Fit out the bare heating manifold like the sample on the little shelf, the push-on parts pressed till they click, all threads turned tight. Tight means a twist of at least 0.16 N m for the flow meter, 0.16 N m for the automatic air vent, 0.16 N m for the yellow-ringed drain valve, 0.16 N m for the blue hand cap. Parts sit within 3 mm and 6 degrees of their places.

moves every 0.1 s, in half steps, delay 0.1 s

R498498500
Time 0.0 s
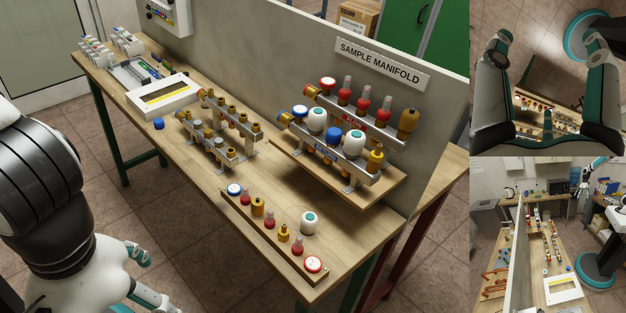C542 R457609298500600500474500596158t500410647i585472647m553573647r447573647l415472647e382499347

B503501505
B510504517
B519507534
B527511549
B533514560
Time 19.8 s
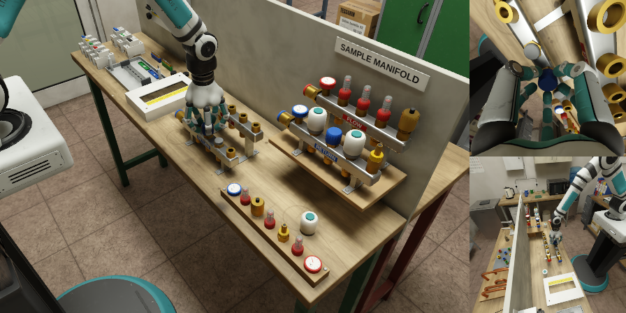C542 R477661462500600500577500436041t500471646i528491646m516523646r483523646l473491646e426517426

R499498497500392500500
R501498498500392500500
R501498498500392500500
R499498497500392500500
R499500497500392500500
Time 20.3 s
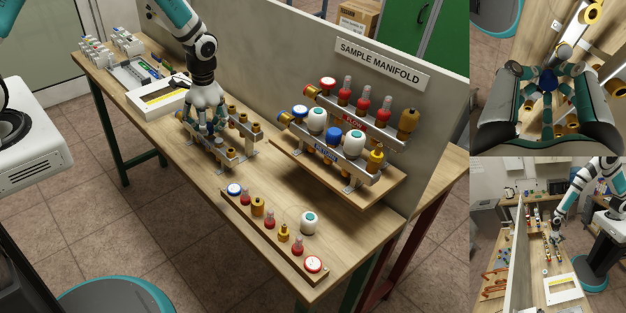C542 R477661462500600500595500530042t500471646i528491646m517523646r482524646l472491646e426517426

R499498497500392500500
R501498498500392500500
R499498497500392500500
R499498497500392500500
R499498497500392500500
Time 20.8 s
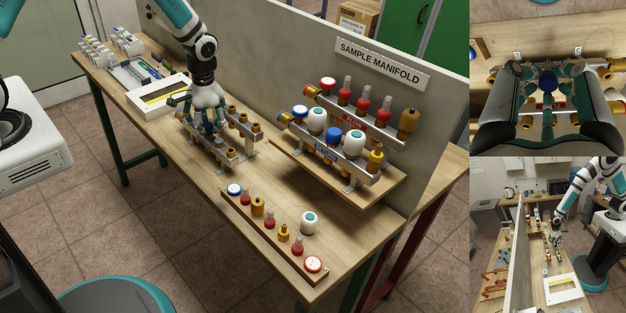C542 R477661462500600500527500596042t500471646i528491646m517524646r482524646l472491646e426517426

R501498498500392500500
R499498497500392500500
R499498497500392500500
R499498497500392500500
R499500497501392498500
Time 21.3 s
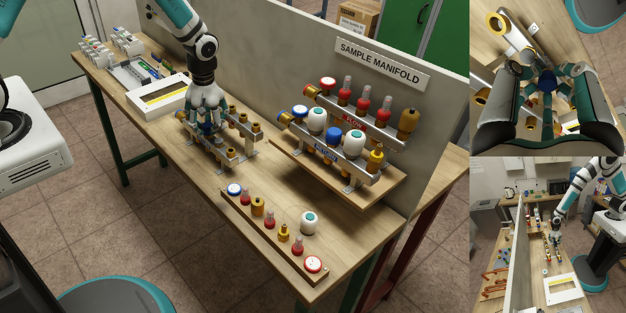C542 R477661462500600500442500582042t500471646i528491646m517524646r482524646l472491646e426517426

R499500497501392498500
R499498497500392500500
R501496498500392500500
R499498497500394500500
R499498497500420500500
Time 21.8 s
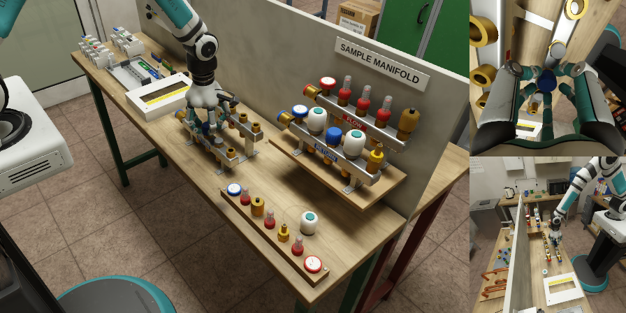C542 R477661462500600500401500486042t500471646i528491646m517524646r482524646l472491646e426517426

R499498497500462500500
hold
hold
Rt500501500i499501500l502500500
R499500497500502500500t500504500i496501500m498497500r502497500l504501500
hold
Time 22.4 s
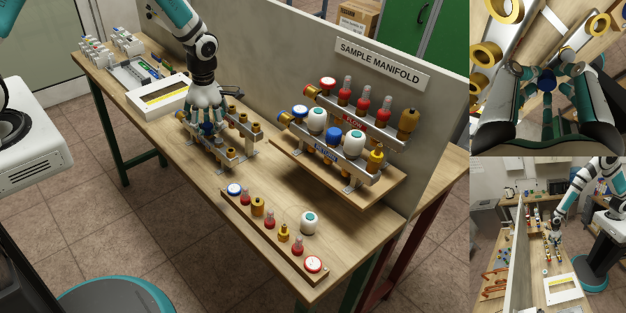C542 R477661462500600500408500461042t500471646i528491646m517523646r482524646l473491646e426517426

R499498497500510500500t500504500i496501500l504502500
R499498497500546500500t500504500i496502500m498497500r503497500l504502500
R499498497500584500500t500504500i496501500m498497501l500499500
R499498497500604500500t500499500i497501500r502497501l500499500
R500498496500608500500t500502499i498501499m499499499r501499499l504501498
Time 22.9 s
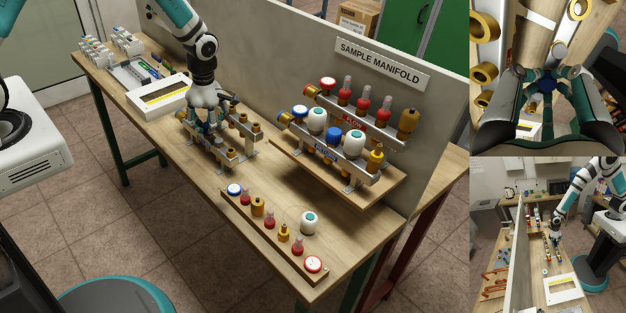C542 R477661462500600500400500502033t500476647i522493647m514519647r486520646l476492647e426517426

R500500496500608500500t500507497i492503496m496495496r504494496l510503496
R501500498501608498500t500511495i487505493m493490493r507489493l516505493
R499498497500608500500t500510495i486505493m492489493r508488493l517504492
R499498497500608500500i487504493
R499498497500608500500
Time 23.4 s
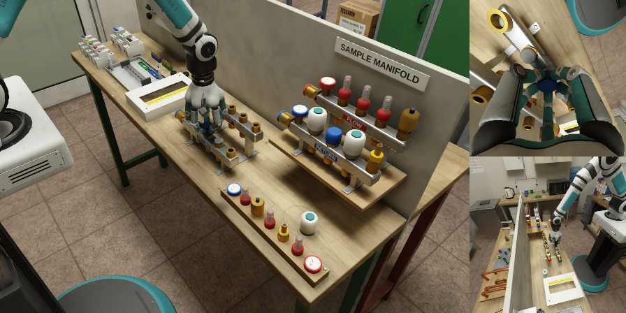C542 R477661462500600500447500585029t500478646i520494646m514518645r487520646l477494646e426517426

R499496497500608500500
R501496496500610500500m491490493
R501498496500610500500
R501496496501608498500
R500496496501608498500
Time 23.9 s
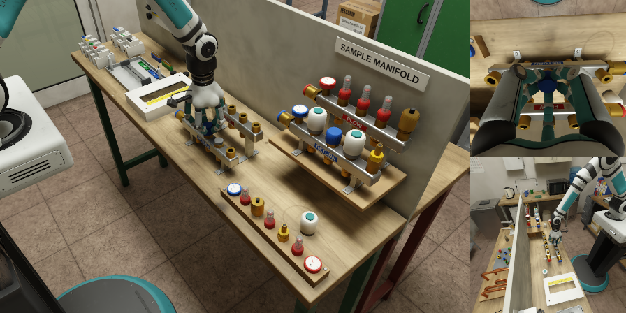C542 R476661462500600500542500591029t500478646i520493646m514518645r487520646l477494646e427517427

R500498496502608501500
R500496494502608501500
R500496494500608500500
R500498494500608500500
R500496494500608500500i487505493m489491494r505487494l515502493
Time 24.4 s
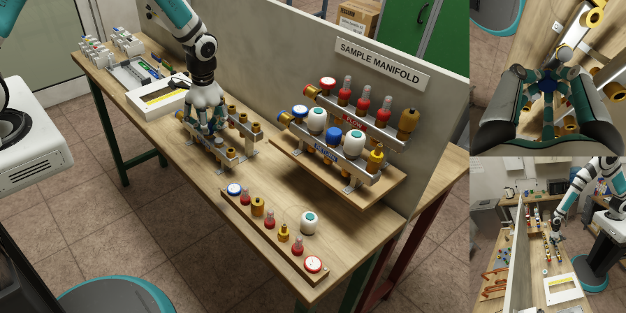C542 R477661463500600500599500515029t500478646i521493646m515518645r488520646l478495646e426517426

R500496494500608500500
R500498494500608500500
R498498493500610500500
R498498493500610500500
R498498493500608500500
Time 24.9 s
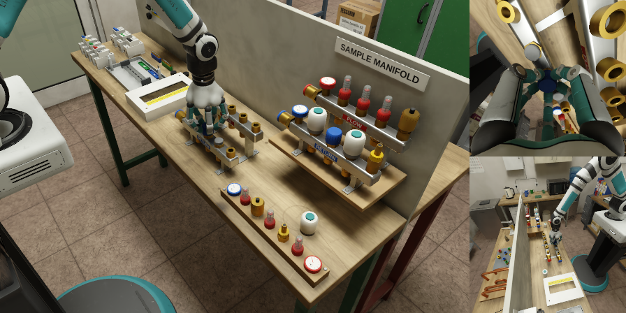C542 R477662463500600500566500425029t500478646i521493646m514518646r487519646l478494646e427517426

R498498495500608500500
R496498494500608500500
R496498494500608500500
R498498495500608500500i487506493r506490494l516504492
R498498495500608500500
